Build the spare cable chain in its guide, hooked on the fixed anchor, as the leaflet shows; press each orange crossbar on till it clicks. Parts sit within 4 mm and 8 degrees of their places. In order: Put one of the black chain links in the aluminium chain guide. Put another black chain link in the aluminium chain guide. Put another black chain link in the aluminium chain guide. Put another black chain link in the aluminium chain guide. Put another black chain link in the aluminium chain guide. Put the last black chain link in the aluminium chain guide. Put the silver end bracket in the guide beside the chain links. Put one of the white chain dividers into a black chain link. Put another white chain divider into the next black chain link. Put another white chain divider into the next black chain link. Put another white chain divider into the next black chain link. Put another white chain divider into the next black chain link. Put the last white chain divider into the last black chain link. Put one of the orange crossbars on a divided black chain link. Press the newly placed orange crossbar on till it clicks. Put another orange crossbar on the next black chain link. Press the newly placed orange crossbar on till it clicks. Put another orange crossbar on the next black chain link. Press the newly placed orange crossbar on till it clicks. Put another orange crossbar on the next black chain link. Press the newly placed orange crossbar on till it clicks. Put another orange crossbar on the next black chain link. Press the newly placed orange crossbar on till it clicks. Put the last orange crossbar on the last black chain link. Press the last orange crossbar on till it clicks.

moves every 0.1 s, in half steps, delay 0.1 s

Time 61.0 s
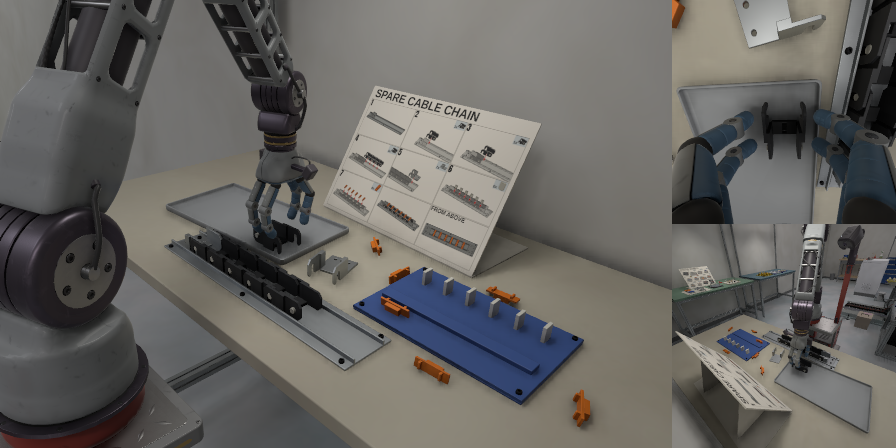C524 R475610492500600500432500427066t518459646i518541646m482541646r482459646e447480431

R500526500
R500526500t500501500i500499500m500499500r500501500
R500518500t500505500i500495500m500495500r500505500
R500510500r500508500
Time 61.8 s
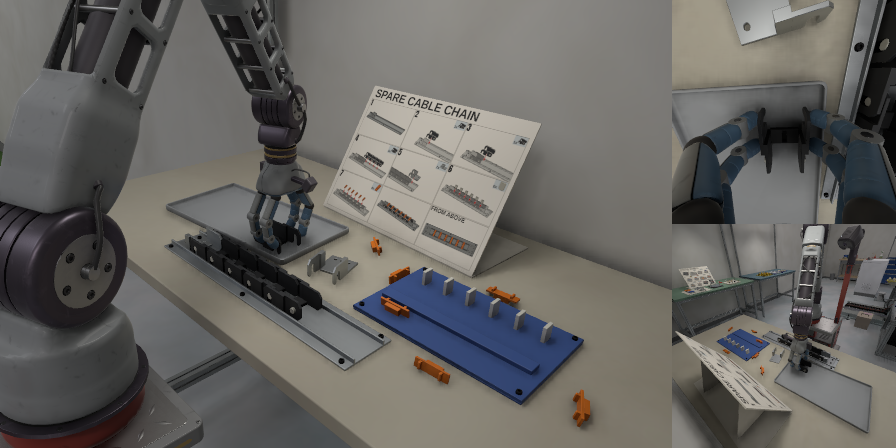C524 R475616492500600500432500427054t518466646i518535646m482535646r482465647e448483434

Rt500509499i500487498m500487498r500513498
Rt500520494i500471491m500471491r500529491
Rt500530490i500460484m500460484r500541483
R500490500t500526492i500463487m500463487r500537486
R500474500t500523493i500466489m500466489r500534488
R501456494500508500500t500521494i500469490m500469490r500531490
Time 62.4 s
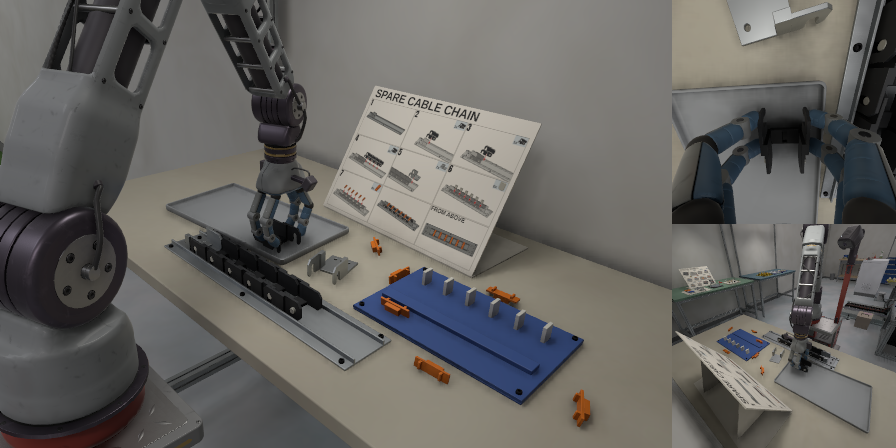C524 R475615492500600500432500427050t518468646i518533646m482533646r482468646e448482433

R504444488500518500500t500520494i500471491m500471491r500529491
R506450475498540500500t500519495i500472492m500472492r500528492
R510466461498560500500i500473492m500473492r500527492
R514484449500578500500t500518495
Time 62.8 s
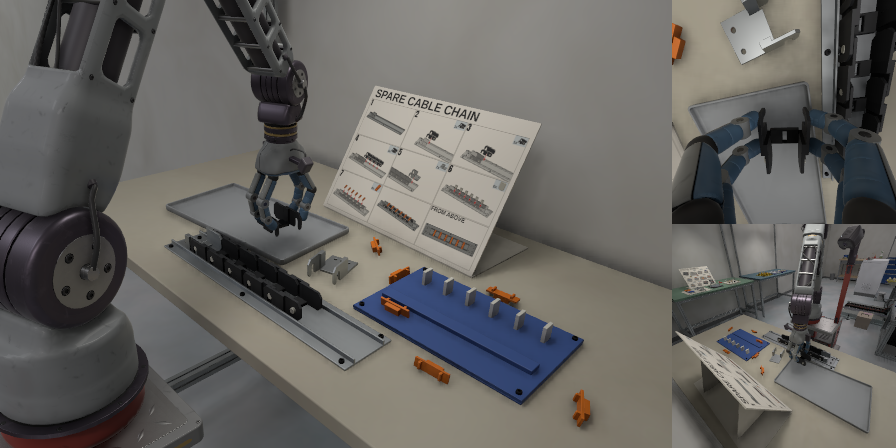C524 R476605488500600500418500442050t518467646i518533646m482533646r482467646e446478426

R517492442500586500500
R517498442500590500500
R515498442500592500500
R515498440500592500500
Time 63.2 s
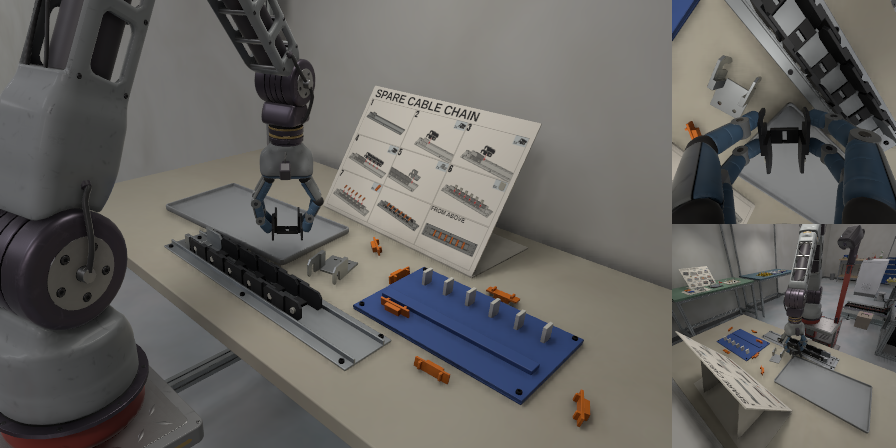C524 R479603477500600500400500501050t518467646i518533646m482533646r482467646e445474419

R515496440500592500500
R515496442500590500500
R515496442500590500500
R517498442498592500500
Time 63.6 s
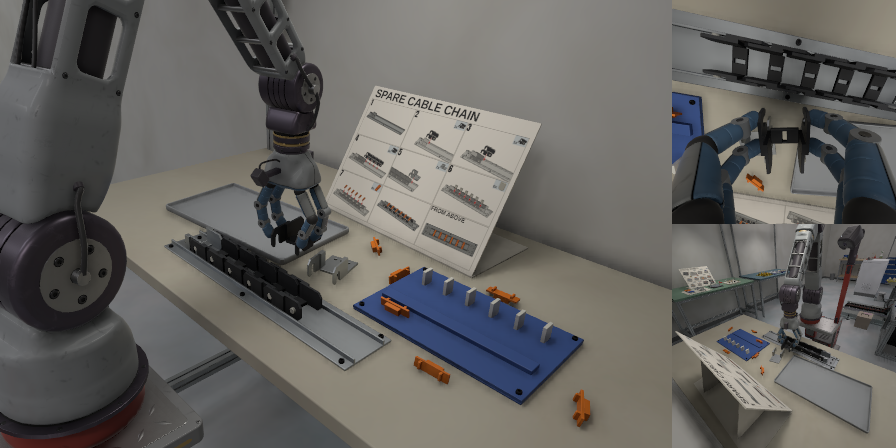C524 R483602464500600500422500562050t518467646i518533646m482533646r482467646e445471411

R517498442498592500500
R515498442500592500500
R515496442500590498500
R515496440498590500500
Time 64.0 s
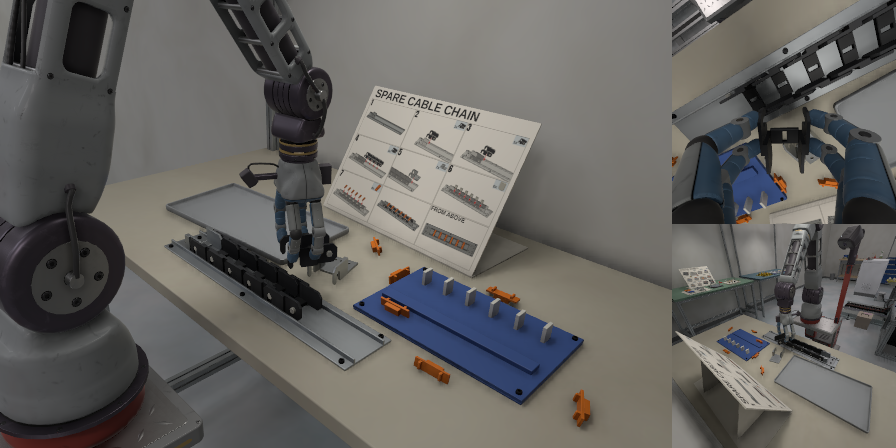C524 R486602452500600500477500597050t518467646i518533646m482533646r482467646e445469404

R515496440498592500500
R517498442500592500500
R515500444500588498500
R513506451500574498500
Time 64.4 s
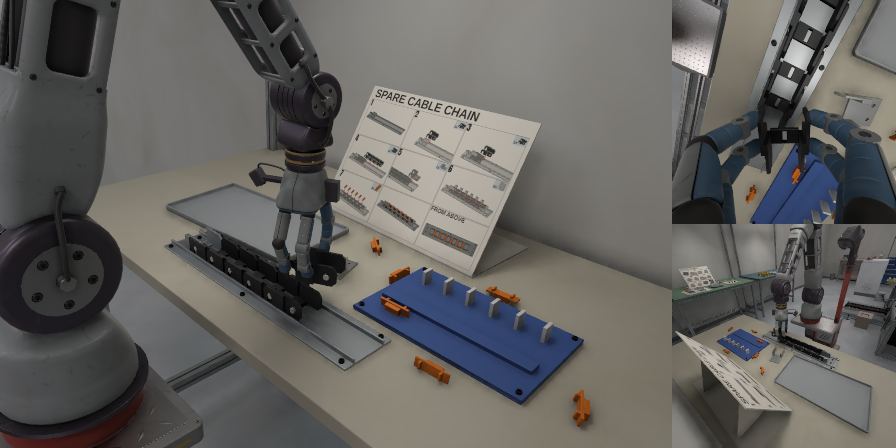C524 R490601439499600500541500591050t518467646i518533646m482533646r482467646e444467398

R510516463498558500500
R505522479498536500500
R501522490500516500500
R500514498
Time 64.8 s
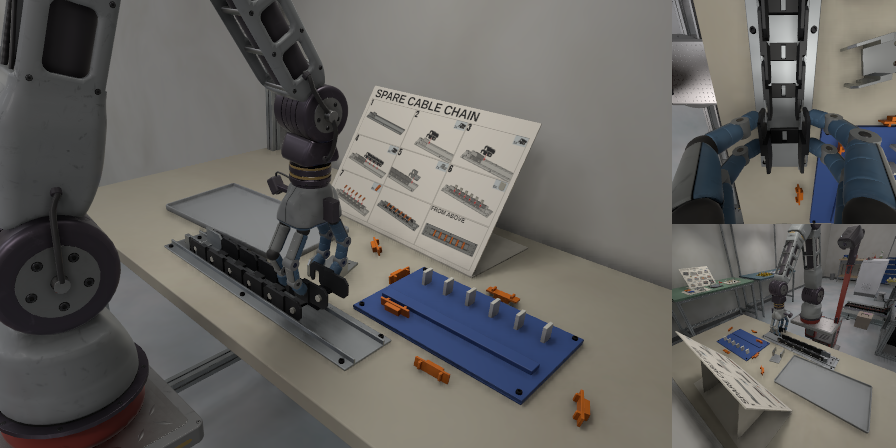C524 R491605432500600500571500570050t518467646i518533646m482533646r482467646e445467396

hold
hold
hold
R500502500
R500504500
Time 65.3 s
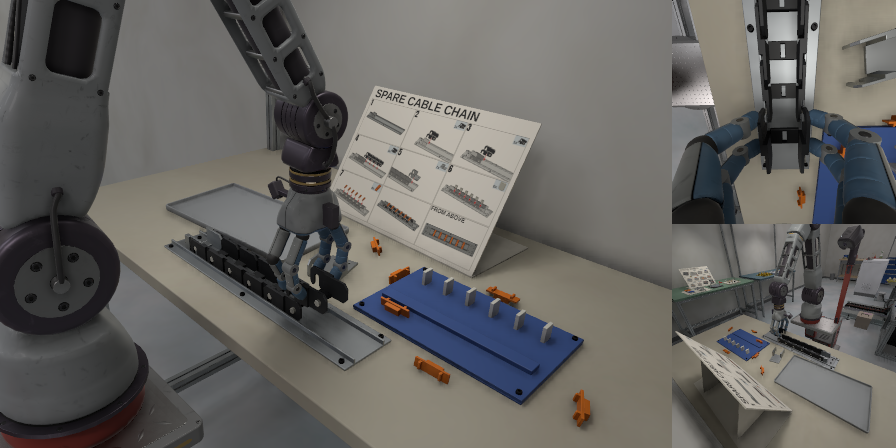C524 R491606432500600500571500570050t518467646i518533646m482533646r482467646e446467397

R500508500
R500510500
R500512500
R500512500
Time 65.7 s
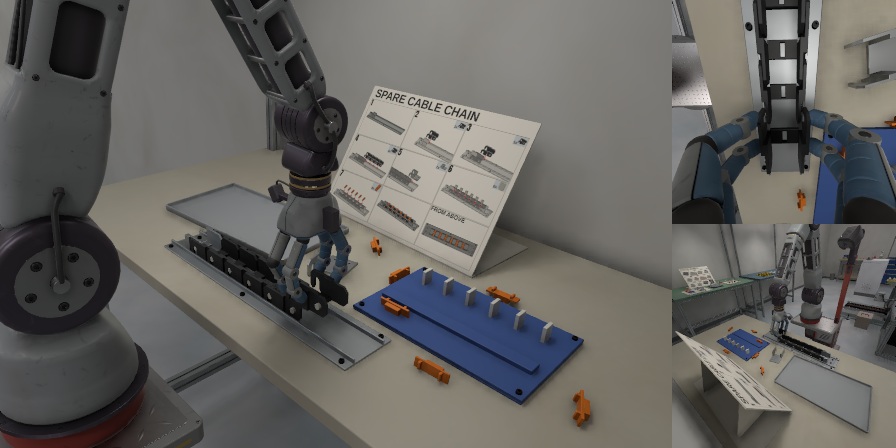C524 R491608432500600500571500570050t518467646i518533646m482533646r482467646e447468398

R500512500
R500510500
R498510500
R498512500
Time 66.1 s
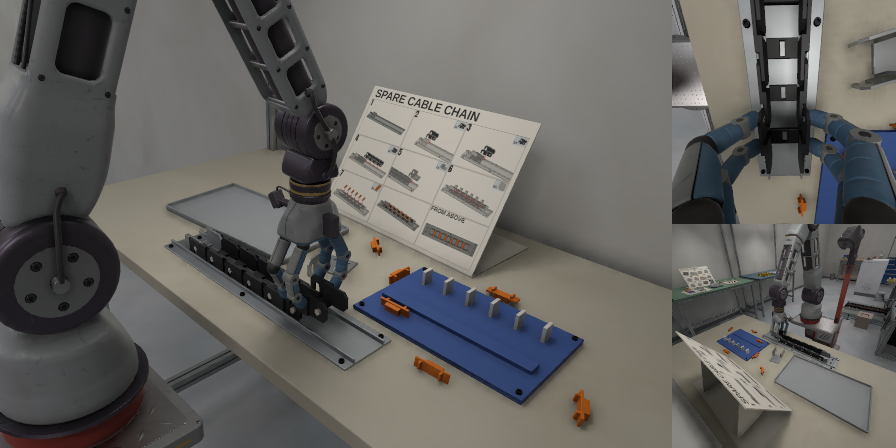C524 R491610432500600500571500570050t518467646i518533646m482533646r482467646e449469399

R500512500
R500512500
R500512500
R500512500
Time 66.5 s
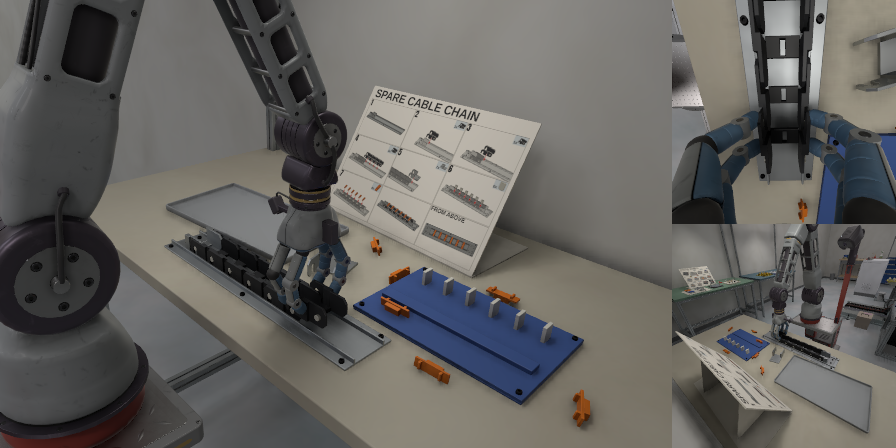C524 R491613432500600500571500570050t518467646i518533646m482533646r482467646e451469401

R500512500
R500512500
R500512500
R500510500
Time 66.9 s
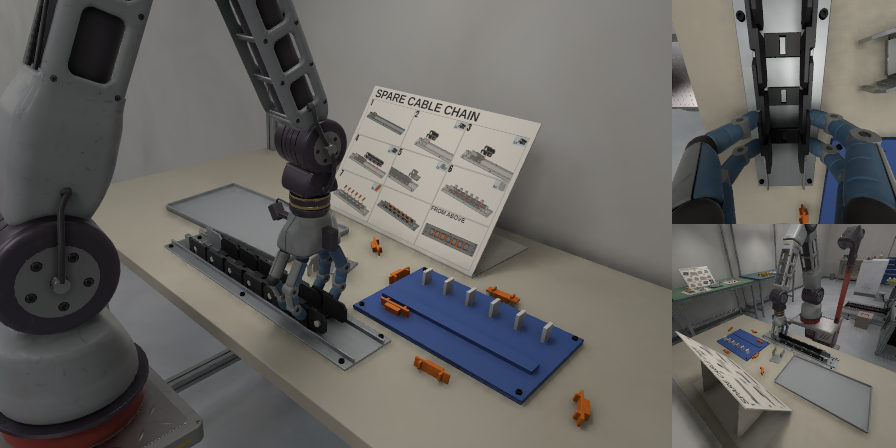C524 R491615432500600500571500570050t518467646i518533646m482533646r482467646e453470402

R500506500
hold
R500500500
hold
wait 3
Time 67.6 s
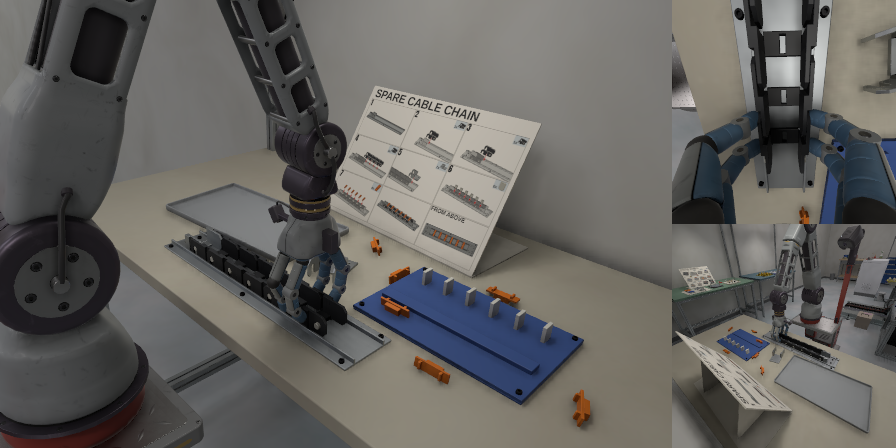C524 R491616432500600500571500570051t518467646i518534646m482534646r482467646e454471403

hold
Rt500511498i500483497m500483497r500516497
Rt500502500i500497500m500497500r500503500
Rt500499500i500501500m500501500r500499500
hold
Rt500499500
Ri500501500m500501500r500499500
Rt500496500i500504500m500504500r500496500
Rt500493500i500507500m500507500r500493500
Rt500494500i500505500m500505500r500494500
Rt500497500r500497500
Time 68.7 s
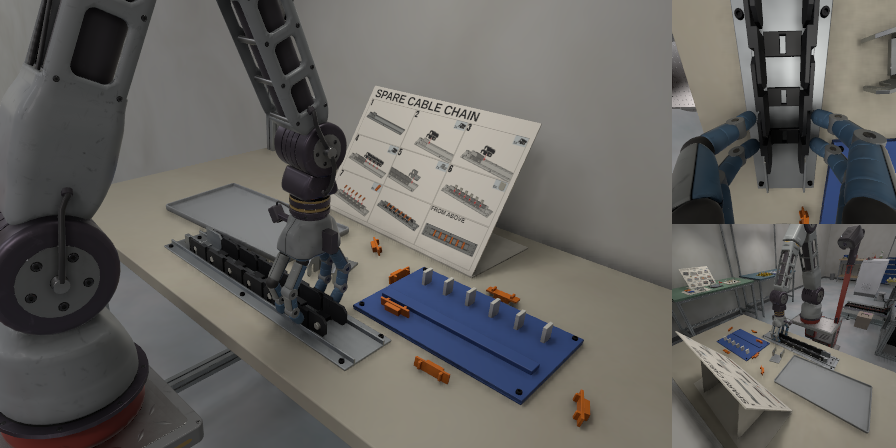C524 R491616432500600500571500570064t518460646i518540646m482540646r482461646e454471403

R500494500
R500482500
R502466502500496500500
R503452509500486500500
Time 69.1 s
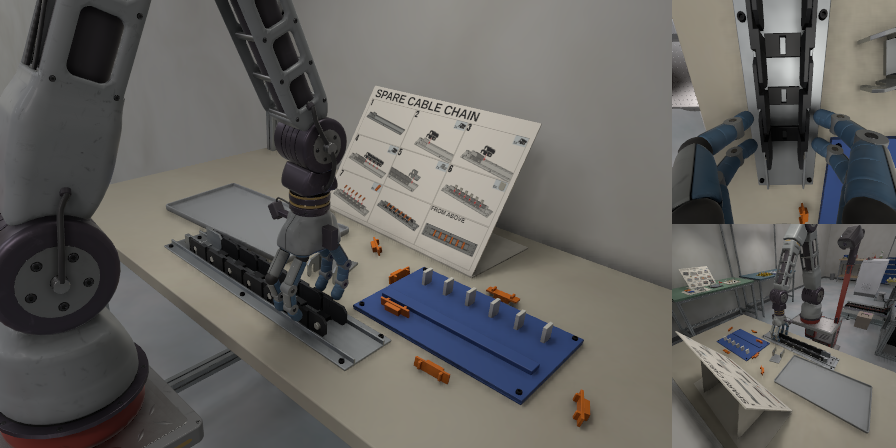C524 R491614432500600500571500570066t518459646i518541646m482541646r482459646e453470402

R503450519500470500500r500499500
R505464535500446500500
R509482548500426502500
R512494554500414502500
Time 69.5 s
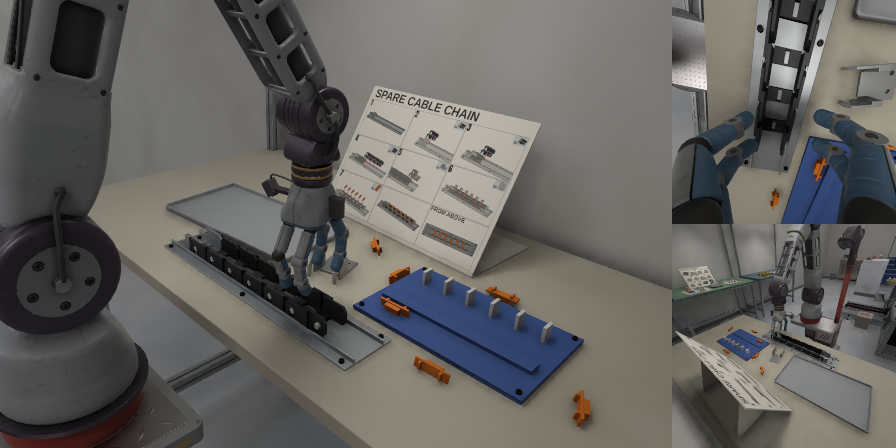C524 R492605438500600500548500588066t518459646i518541646m482541646r482459646e447468398

R514498557500410500500
R511500558500408500500
R511500560500408500500
R511500558500408500500
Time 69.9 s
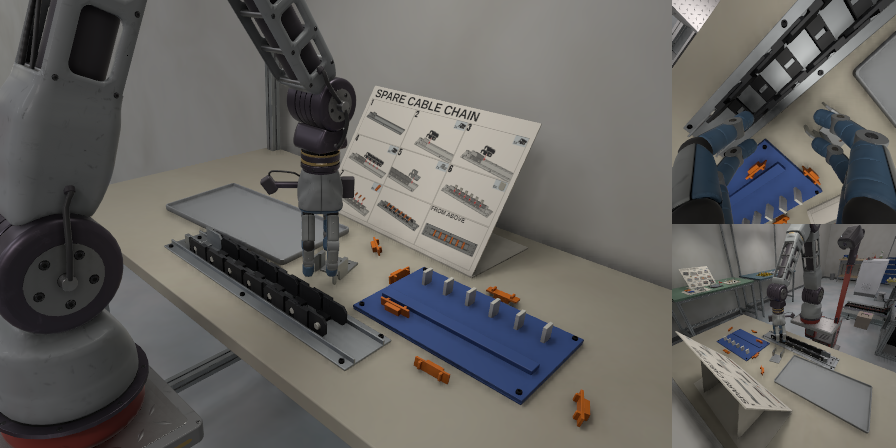C524 R495604450500600500485500599066t518459646i518541646m482541646r482459646e450470404

R511500558500408500500
R512502556502410500500
R511508550502420500500
R508520538500440500500
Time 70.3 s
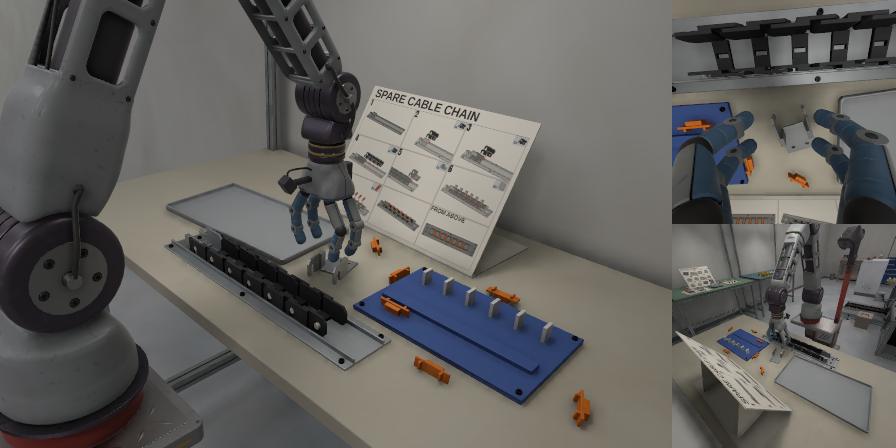C524 R497605462500600500428500569066t518459646i518541646m482541646r482459646e453473411

R504530525500462500500
R502528512500482500500
R501520504
R500510500
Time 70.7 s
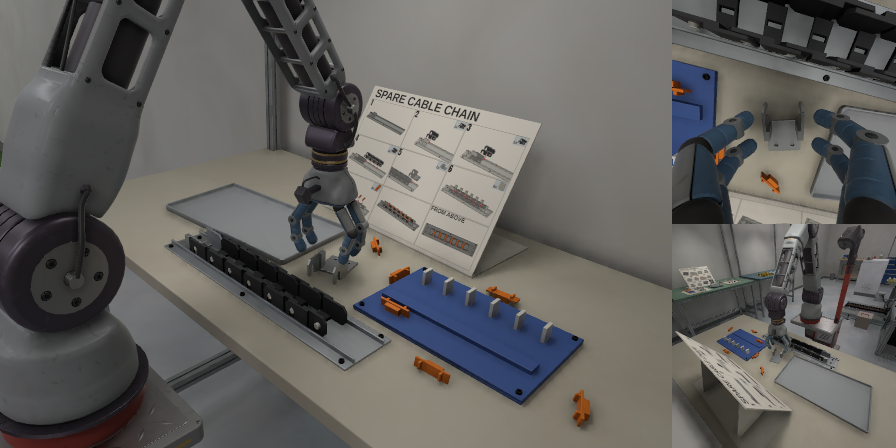C524 R498610466500600499414500550066t518459646i518541646m482541646r482459646e456477417

hold
hold
hold
R500506500
R500512500500498500500
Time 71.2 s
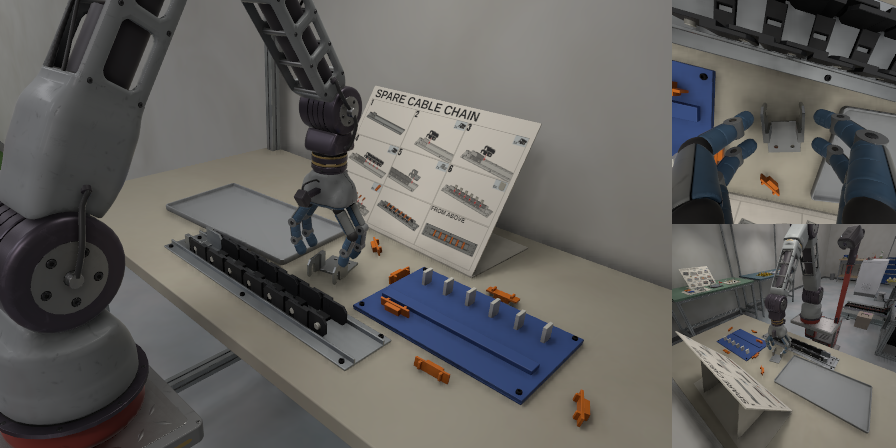C524 R498611466500600500414500550066t518459646i518541646m482541646r482459646e457477418

R500520500
R500522500
R502520500
R500516498t500502500i500498500m500498500r500502500
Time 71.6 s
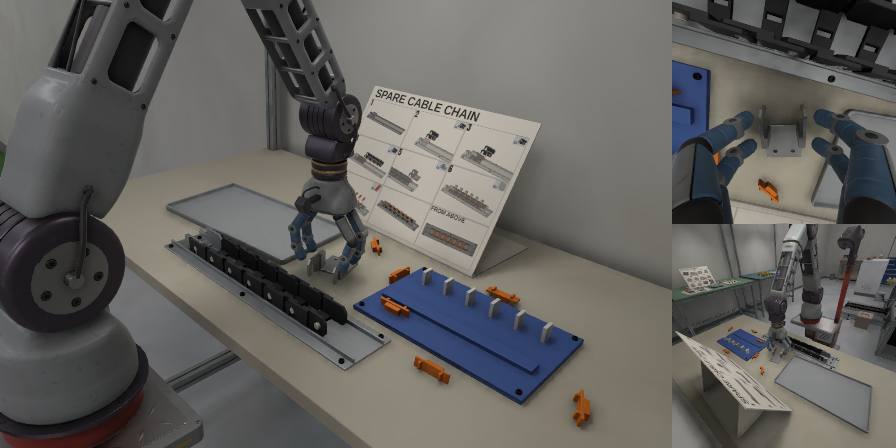C524 R498615466500600500413500550066t518459646i518541646m482541646r482459646e458478420

R500510500502500498500t500505500i500495500m500495500r500505500
R500506500r500509500
R500502500500500500500t500505500i500495500m500495500r500505500
Rt500505500i500495500m500495500r500505500
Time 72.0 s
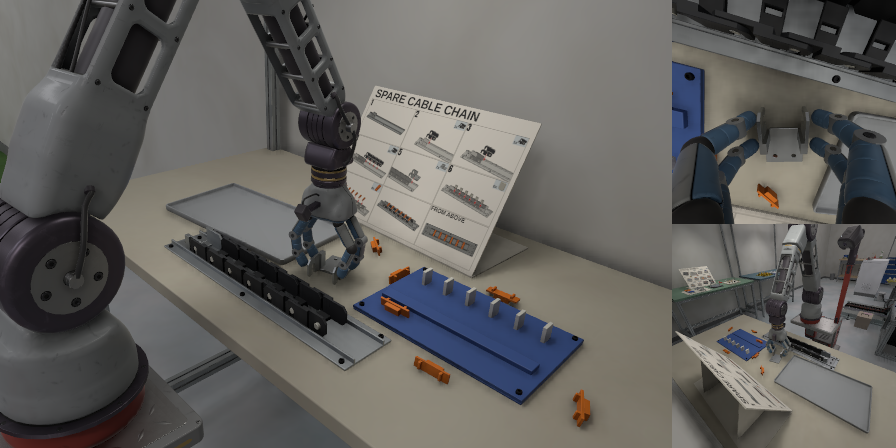C524 R498617466501600501413500550059t518463646i518538646m482538646r482462646e459479421

Rt500505500i500495500m500495500r500499500
Rt500501500i500499500m500499500r500501500
Rt500511498i500484497m500484497r500517497
Rt500522493i500468490m500469490r500534489
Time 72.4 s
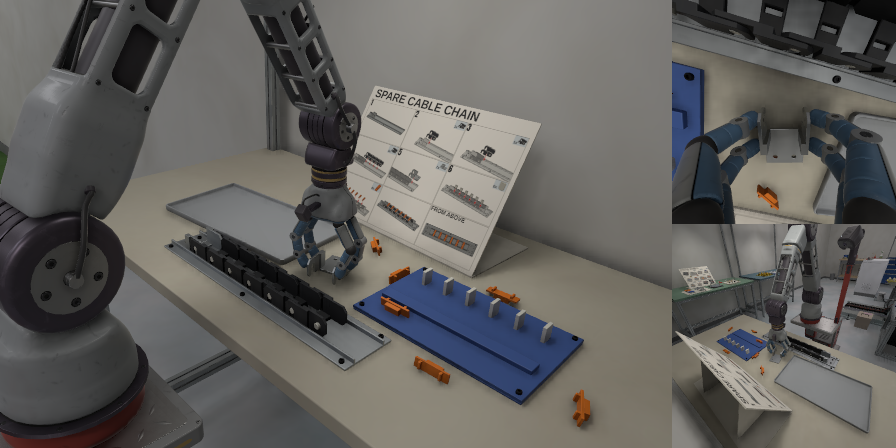C524 R498617466500600500413500550054t518466647i518535646m482535646r482465647e459479421

R500498500t500530489i500458483m500458483r500543482
R500486500t500527491i500462486m500462486r500538485
R500468498500502500500t500523493i500465488m500465488r500534488
R501450494500508500500t500521494i500468490m500468490r500531490
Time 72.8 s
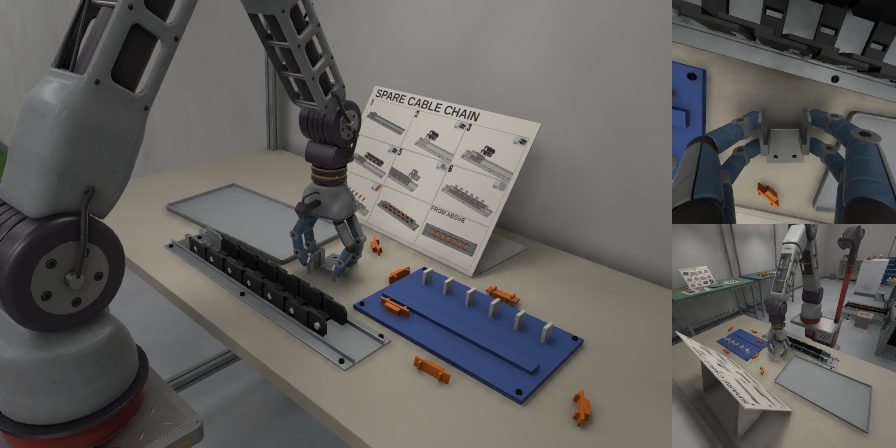C524 R498615466500600500413500550050t518468646i518534646m482533646r482468646e459479421

R502440486500518500500t500520495i500470491m500470491r500529491
R503448468500540500500t500519495i500471492m500471492r500528492
R504464448500562500500t500518495i500472492m500472492r500527492
R504482434500578500500i500473492m500473492r500526492
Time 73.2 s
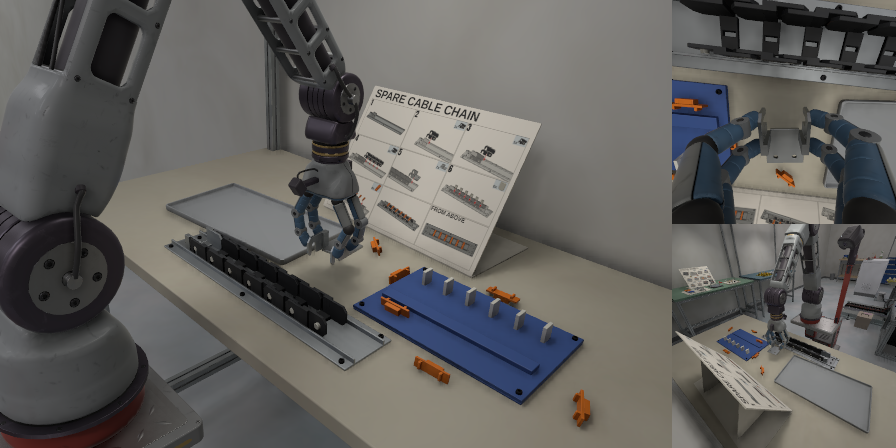C524 R498605461500600500425500567050t518468646i518534646m482533646r482468646e454474413

R505490428500586500500i500473493r500526493
R505496426500590500500
R505494424500592500500
R505494424500592500500
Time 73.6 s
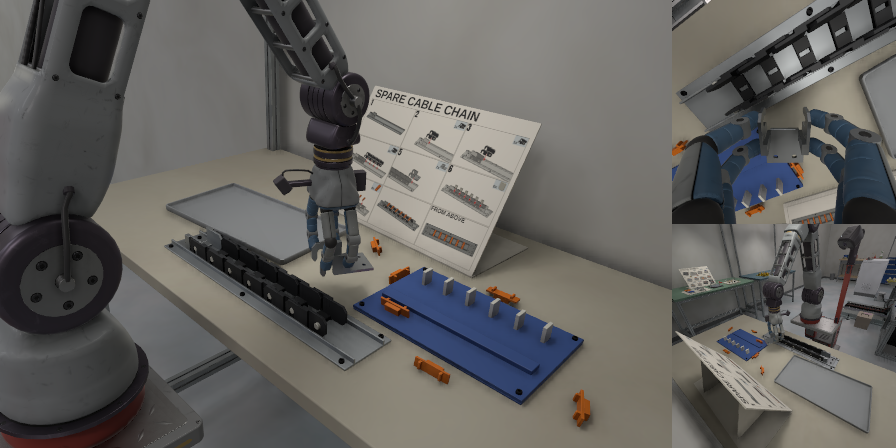C524 R500602446500600500478500598050t518468646i518534646m482533646r482467646e451470404

R503496424500592500500
R503496426500590502500
R505498430498586502500
R505506442498572500500
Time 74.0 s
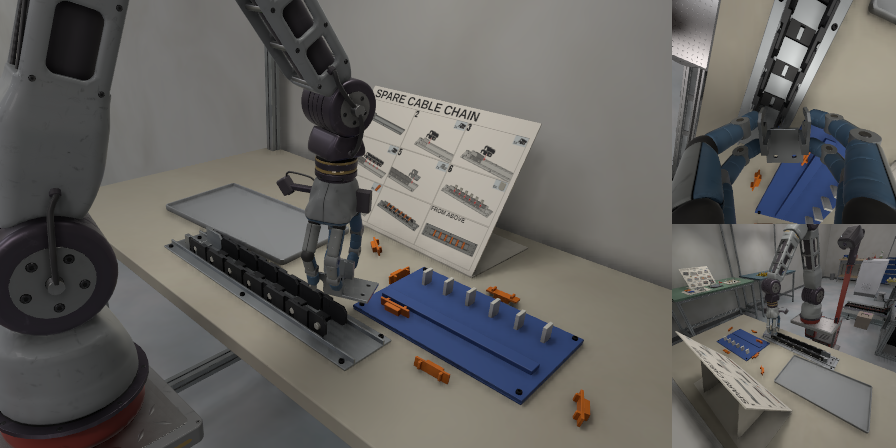C524 R501601431499600501543500590050t518468646i518534646m482533646r482467646e448468396

R503516456498554500500
R502520474500532500500
R500520490t500517496
R500512498498502500500
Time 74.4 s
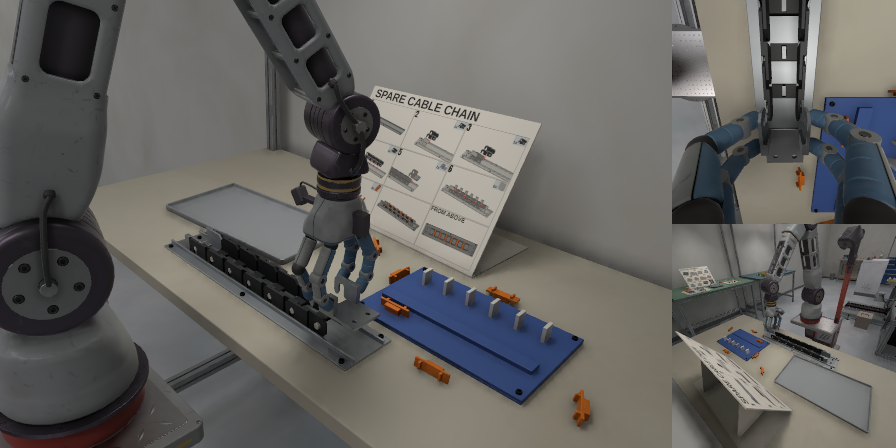C524 R501605422499600501571500571050t518468646i518534646m482533646r482467646e449467393

hold
hold
R500500502500500498500
hold
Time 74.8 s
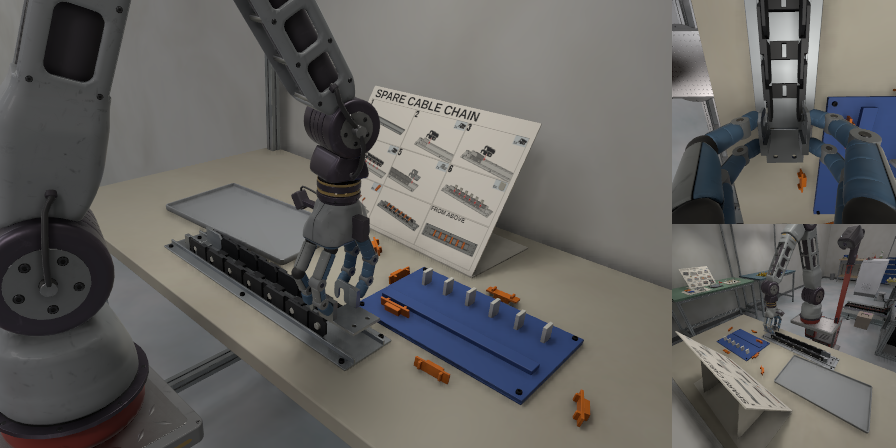C524 R501606422499600500571501571050t518468646i518534646m482533646r482467646e451468394

hold
hold
R500502498
R500506498500502502500
R500508498
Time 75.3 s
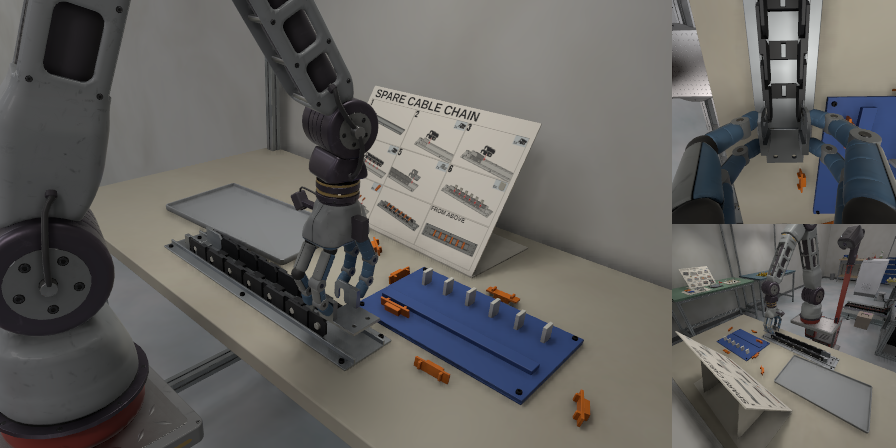C524 R501606422500600500571500571050t518468646i518534646m482533646r482467646e450468394

R500510500
R500510500
R500512502
R500512500
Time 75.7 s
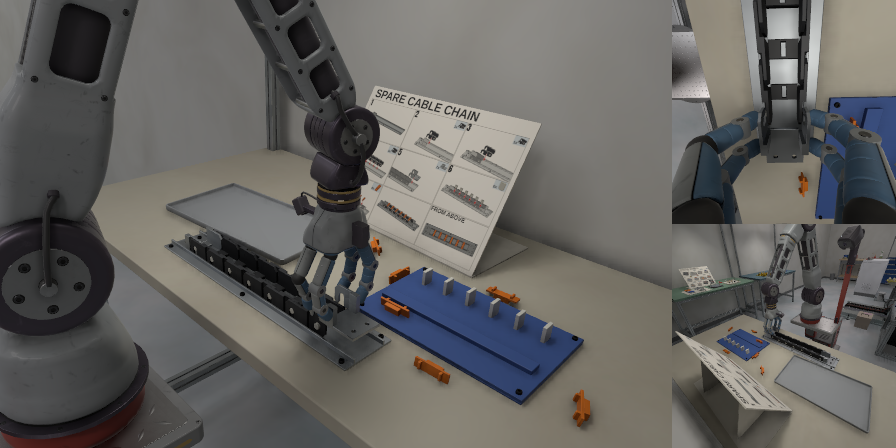C524 R501608422499600500571501570050t518468646i518534646m482533646r482467646e452469395

R498512500
R500510500
R500510500
R500512500
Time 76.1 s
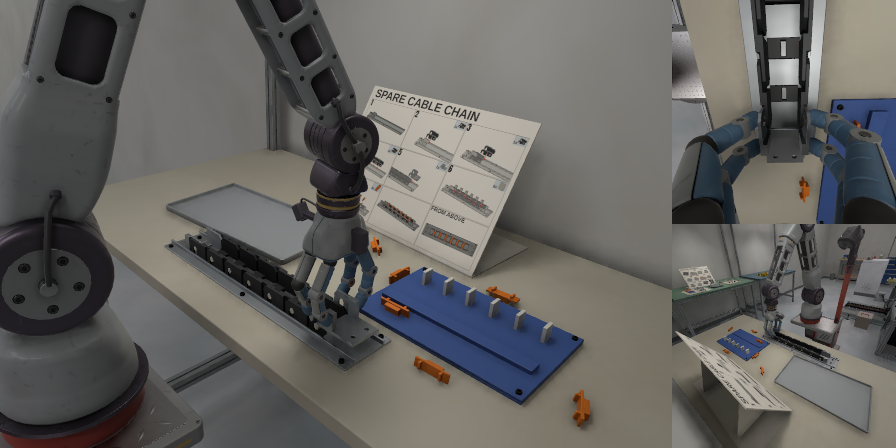C524 R501611422499600500571501570050t518468646i518534646m482533646r482467646e454469396

R498512500
R500512500
R500512500
R500512500
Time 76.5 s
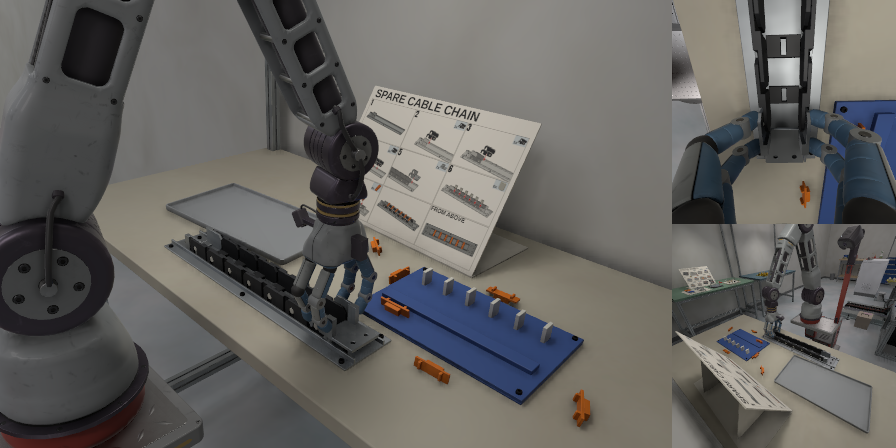C524 R501613422499600500571501570050t518468646i518534646m482533646r482467646e457470397

R500510500
R500510500
R500512500
hold
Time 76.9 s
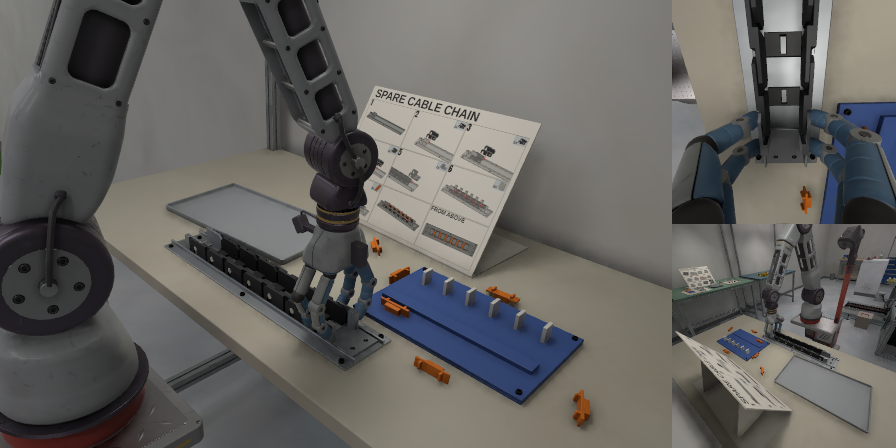C524 R501616422499600500571501570050t518468646i518534646m482533646r482467646e459471398

R500500500
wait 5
Rt500516496i500476494m500477494r500524494
Rt500507498i500489498m500489498r500511498
R500500500502500500500t500499500i500500501m500500501r500500501
Ri500501500m500501500r500499500
hold
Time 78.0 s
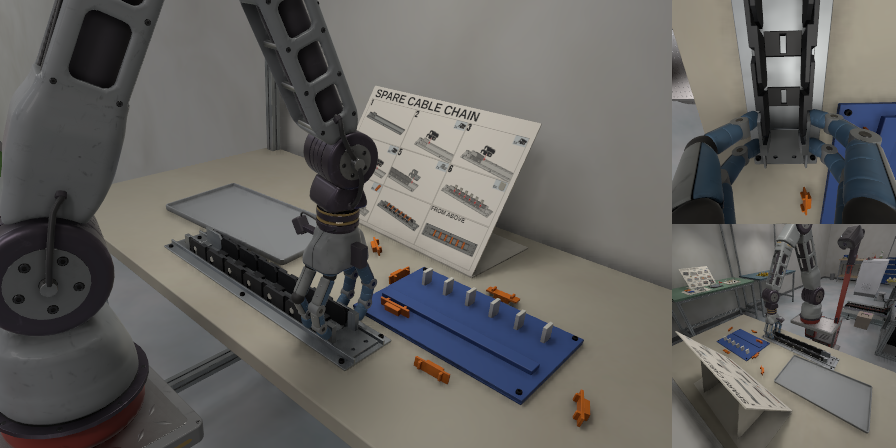C524 R501616422499600500571500570052t518466646i518534646m482534646r482466647e459472398

Rt500499500i500500499m500500499r500500499
Ri500501500m500501500r500499500
Rt500494500i500505500m500505500r500494500
Rt500494500i500507500m500507500r500493500
Ri500505500m500505500r500495500
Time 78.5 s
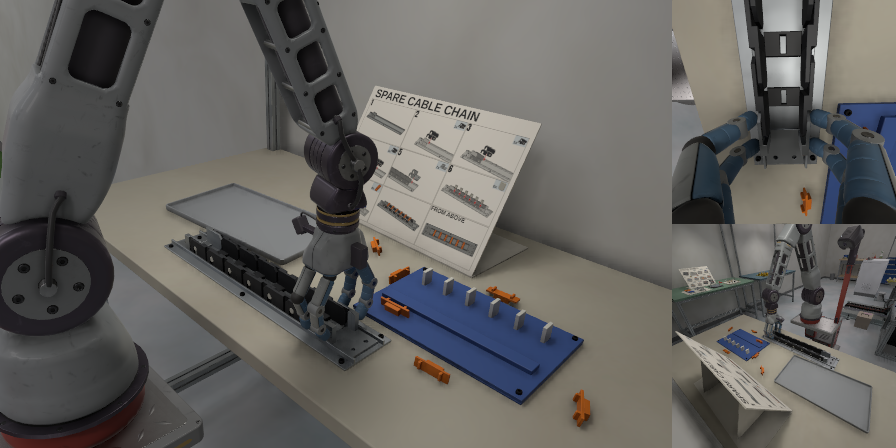C524 R501616422499600501571500570060t518462646i518538646m482538646r482462647e459472398

Ri500502500r500498500
R500492500
R500478500
R505460505498500498500
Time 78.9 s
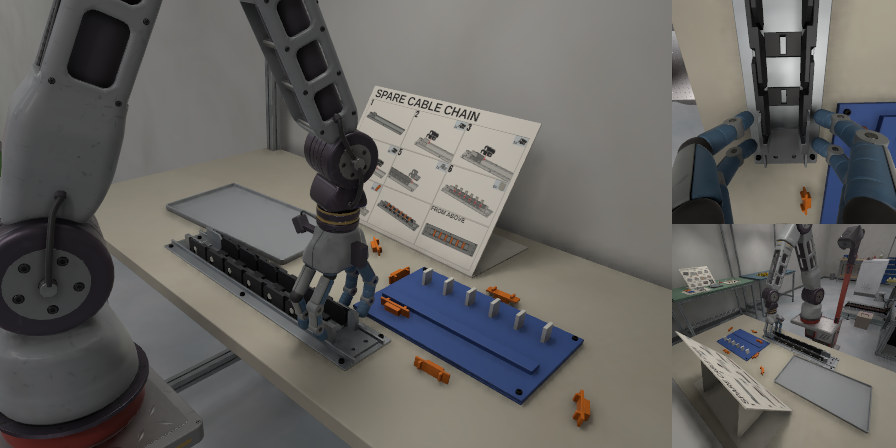C524 R501615422499600501571500570067t518459646i518541646m482541646r482459646e459471398

R516448513497500495500t500501500i500499500m500499500r500501500
R536452530491500493500t500504500i500496500m500496500r500504500
R562466548486500488500t500508500i500492500m500492500r500508500
R581482565482500483500t500510500i500490500m500489500r500510500
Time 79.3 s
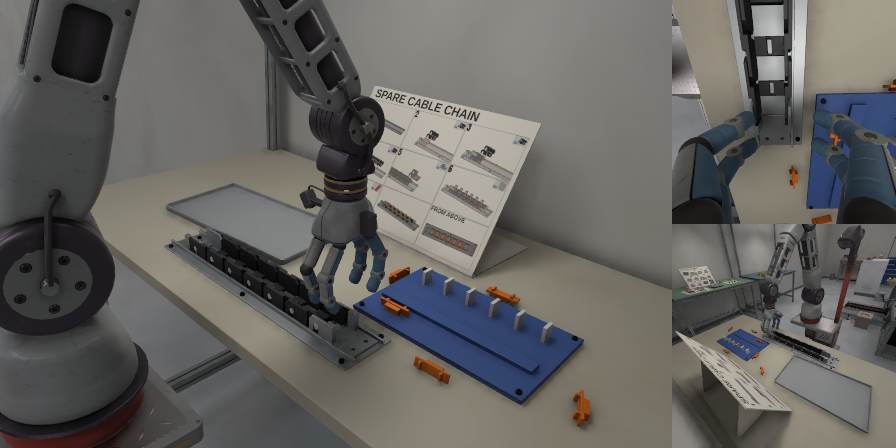C524 R507605426503600496571500570063t518461646i518539646m482539646r482461646e453469396

R590490572481500481500t500511500i500488500m500488500r500512500
R596496577481500479500t500505500i500495500m500496500r500504500
R596496577481500479500t500509498i500487497m500487497r500514497
R592498575481500479500t500501500i500499500m500499500r500501500
